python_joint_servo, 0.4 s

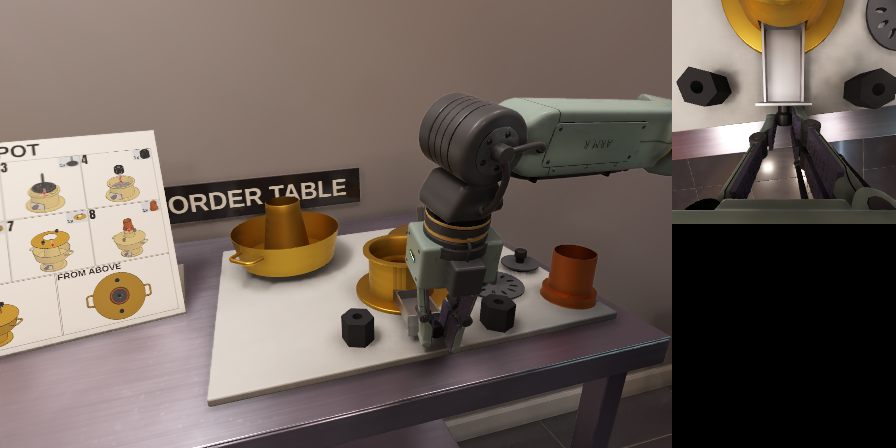R joints 41 112 -65 130 -69 97 104, 547 155 45, 21 -4 -98, -19 -98 0, 18. Torso joints 575. Camera 208 378 333, 90 -26 -34, -30 -95 -5
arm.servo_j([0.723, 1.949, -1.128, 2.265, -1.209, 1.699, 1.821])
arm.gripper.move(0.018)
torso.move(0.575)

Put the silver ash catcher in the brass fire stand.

arm.servo_j([0.733, 1.928, -1.180, 2.169, -1.275, 1.702, 1.700])
arm.gripper.move(0.000)
